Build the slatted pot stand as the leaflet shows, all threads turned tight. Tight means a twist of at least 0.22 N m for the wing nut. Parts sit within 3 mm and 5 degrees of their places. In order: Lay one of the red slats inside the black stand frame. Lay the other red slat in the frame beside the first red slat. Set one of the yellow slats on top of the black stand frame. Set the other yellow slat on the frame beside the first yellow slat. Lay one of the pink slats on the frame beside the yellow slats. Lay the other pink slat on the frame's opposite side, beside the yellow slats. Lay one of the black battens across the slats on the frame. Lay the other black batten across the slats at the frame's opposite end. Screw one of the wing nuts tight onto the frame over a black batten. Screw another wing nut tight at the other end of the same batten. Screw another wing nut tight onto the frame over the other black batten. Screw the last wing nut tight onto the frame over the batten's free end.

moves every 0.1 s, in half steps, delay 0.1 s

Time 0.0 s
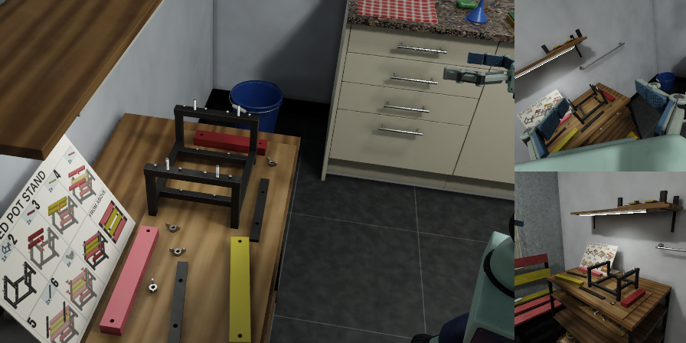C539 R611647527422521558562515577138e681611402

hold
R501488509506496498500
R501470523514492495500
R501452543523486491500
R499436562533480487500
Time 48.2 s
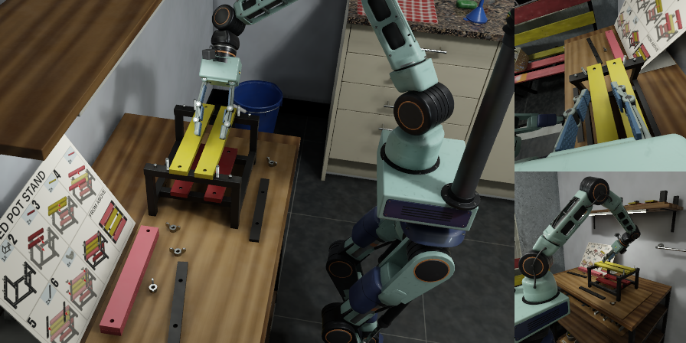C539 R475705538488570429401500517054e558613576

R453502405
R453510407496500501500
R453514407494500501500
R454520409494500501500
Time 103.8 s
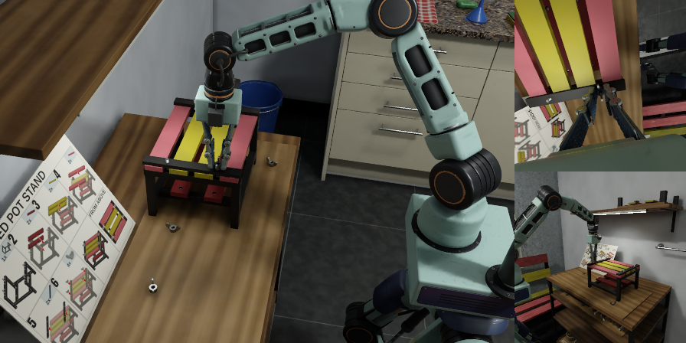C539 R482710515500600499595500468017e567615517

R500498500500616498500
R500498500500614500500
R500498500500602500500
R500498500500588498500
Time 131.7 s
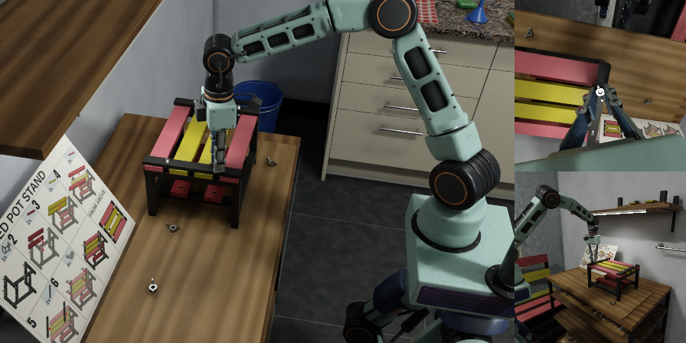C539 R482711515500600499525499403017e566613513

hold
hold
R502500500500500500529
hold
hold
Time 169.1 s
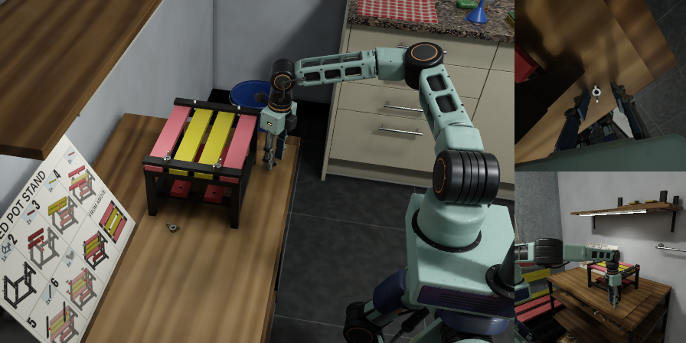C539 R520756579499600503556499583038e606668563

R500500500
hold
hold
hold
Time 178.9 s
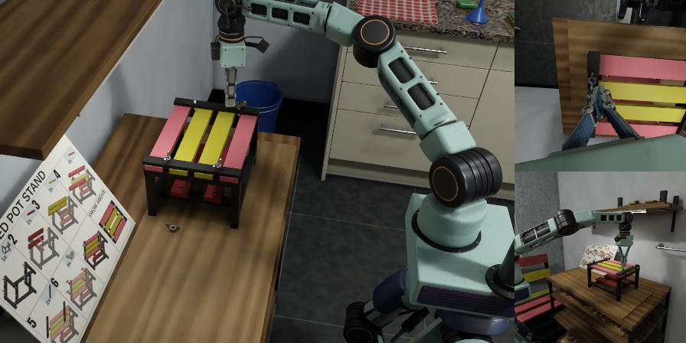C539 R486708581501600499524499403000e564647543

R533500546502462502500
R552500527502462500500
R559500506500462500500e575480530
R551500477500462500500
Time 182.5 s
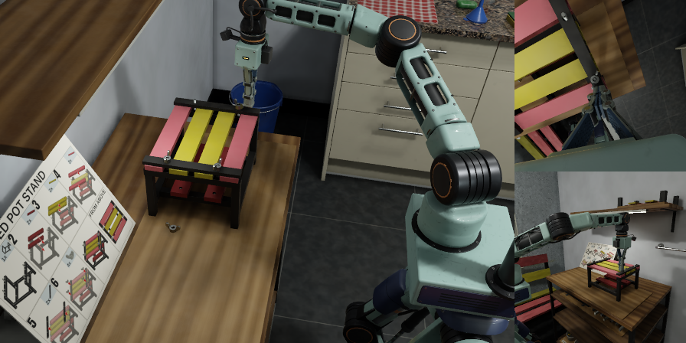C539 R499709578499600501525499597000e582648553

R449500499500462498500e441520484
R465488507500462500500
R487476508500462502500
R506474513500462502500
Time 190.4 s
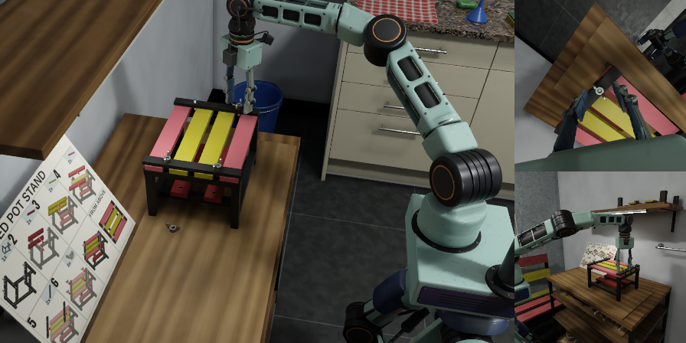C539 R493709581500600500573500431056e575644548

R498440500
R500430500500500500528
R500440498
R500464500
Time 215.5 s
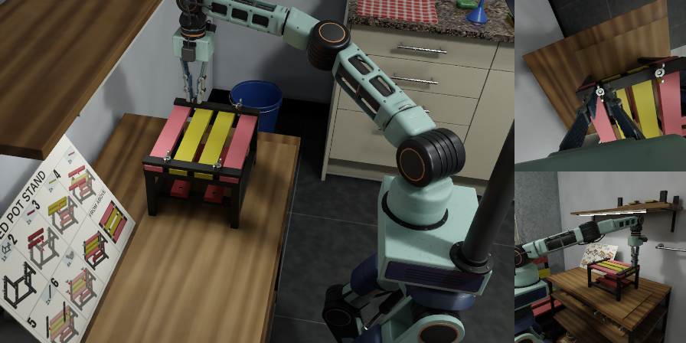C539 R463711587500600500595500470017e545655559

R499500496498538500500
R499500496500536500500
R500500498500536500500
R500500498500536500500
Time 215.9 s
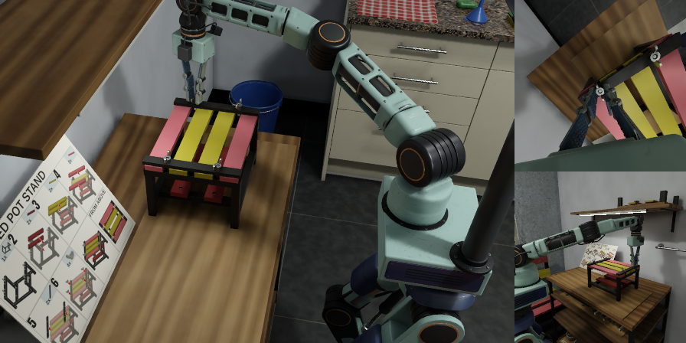C539 R463711587500600500584500445017e545654559

R500500500500526500500
R502500500500518500500
R502500500498512500500
R502500500500512500500
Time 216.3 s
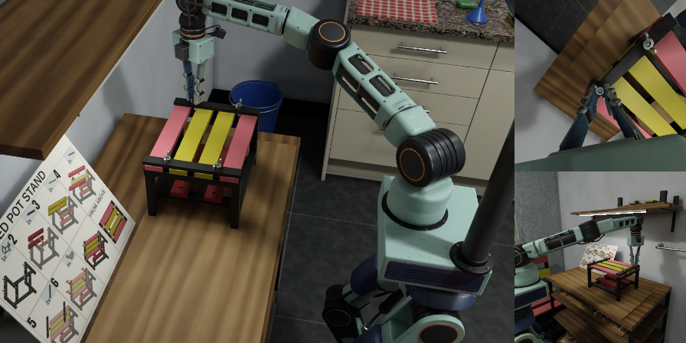C539 R463711587500600500574500433016e545654559

R502500500500512500500
R502500500500514498500
R502500500500522498500
R502500500500530500500
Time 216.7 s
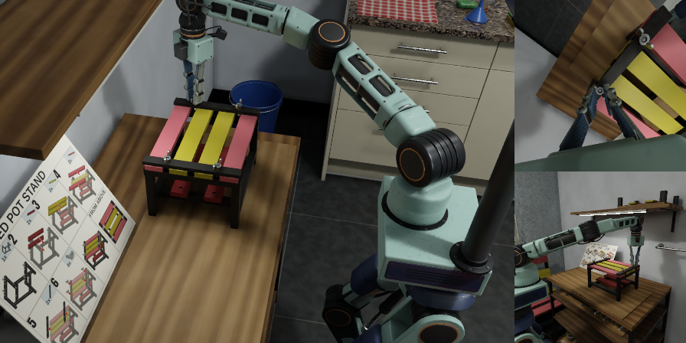C539 R463711587500600500566500425016e545654558

R502500500500526500500
R502500500500518500500
R500500500500492500500
hold
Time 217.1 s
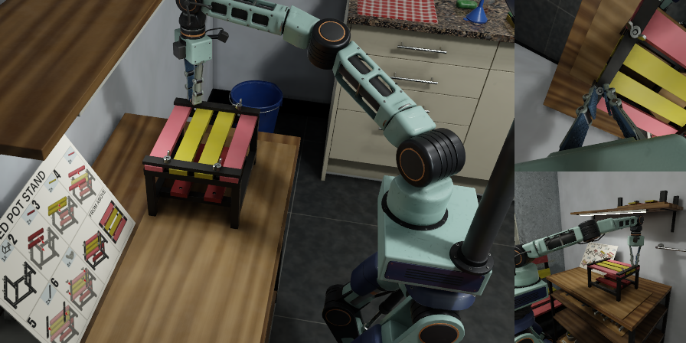C539 R463711587500600500559500419016e545653558

hold
hold
hold
R500500500500514500500
R500500500500528500500
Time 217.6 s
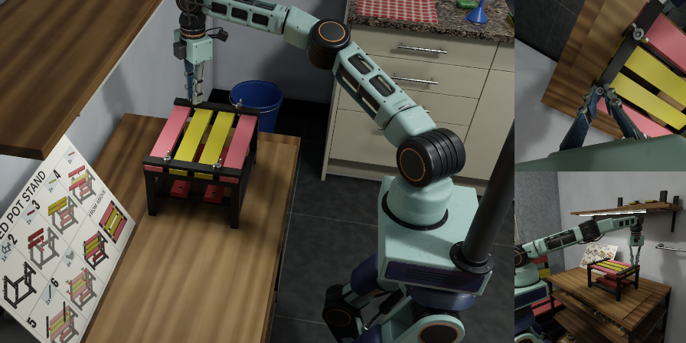C539 R463711587500600500558500418016e545653558

R500500500500522500500
hold
hold
R500500500500504500540
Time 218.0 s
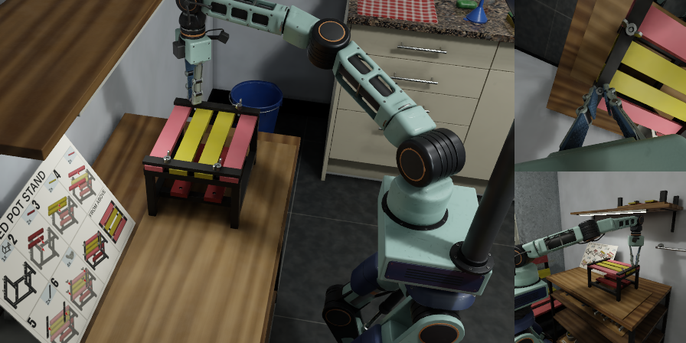C539 R463711587500600500551500414016e545653558

hold
hold
hold
hold
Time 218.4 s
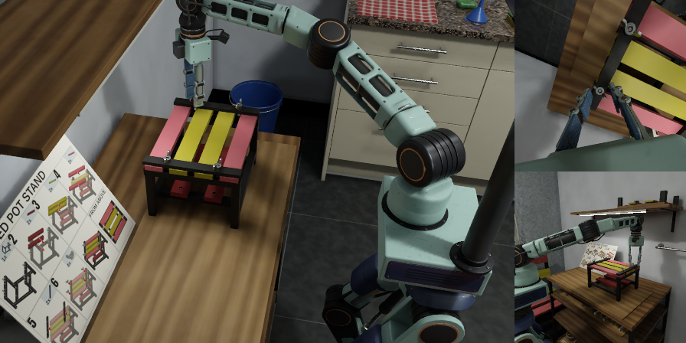C539 R463711587500600500549500413054e545653558

hold
R502498500
R512486498
R522472497
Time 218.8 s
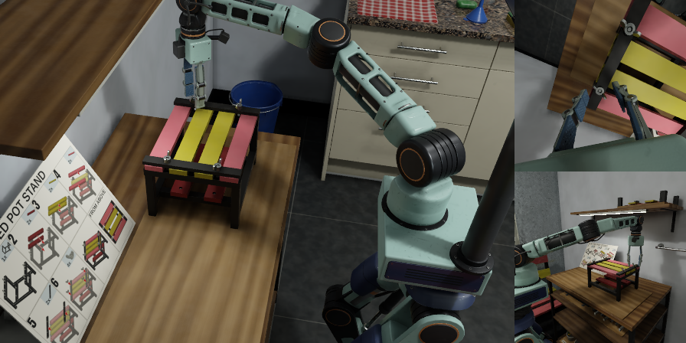C539 R463710587500600500549500413056e546652559

R530464498
R532462498500500500504
R540456499
R552448497
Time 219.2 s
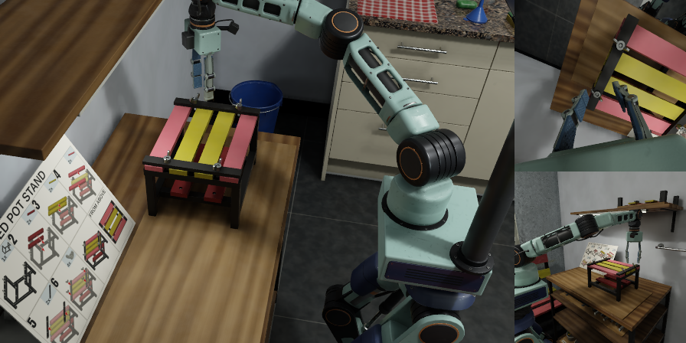C539 R471701586500600500549501413060e554646561

R568444497
R582448497e579464517
R588456496e585470517
R588462494
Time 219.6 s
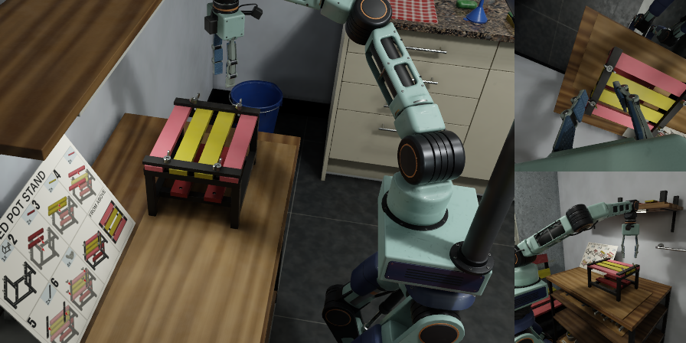C539 R488690586499600501549501413060e572638565

R578474493
R566490495
R542506498
R520516499
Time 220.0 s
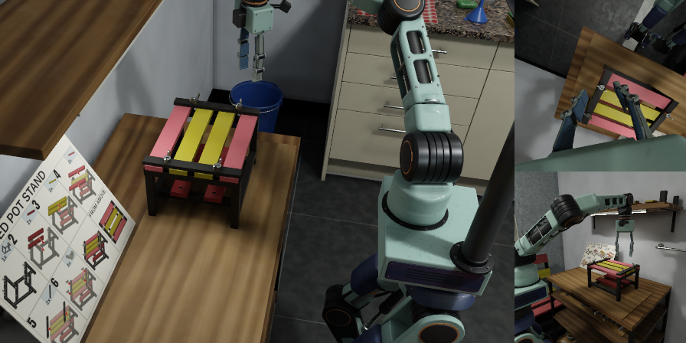C539 R502687585499600501549501413060e587633565

R506512499
hold
hold
hold
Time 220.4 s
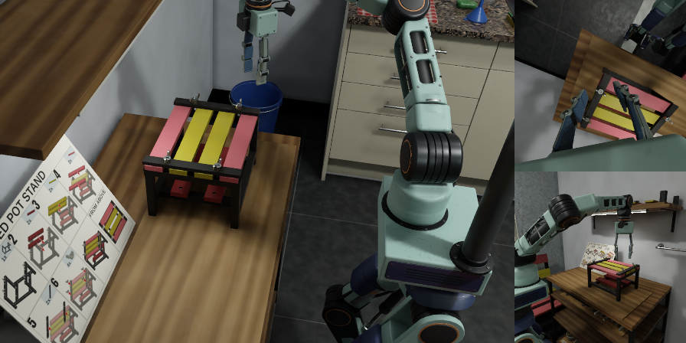C539 R503688584500600500549501413060e588634565

hold
hold
hold
hold
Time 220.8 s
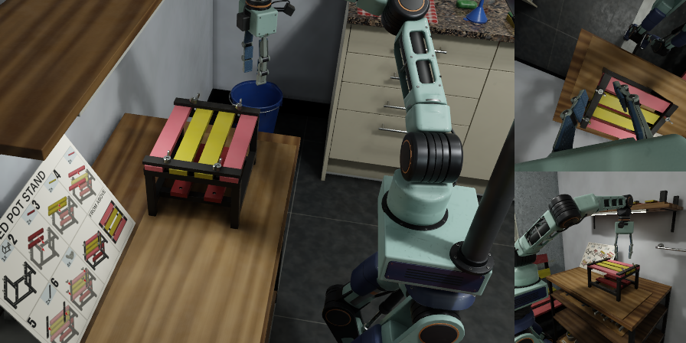C539 R503688584500600500549500413060e588634565

hold
hold
hold
hold
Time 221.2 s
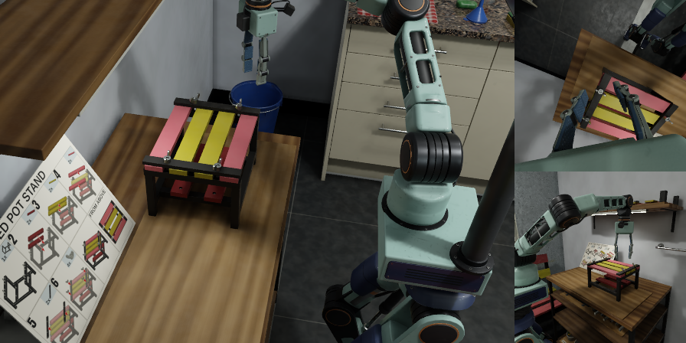C539 R503688584500600500549500413060e587634566

done
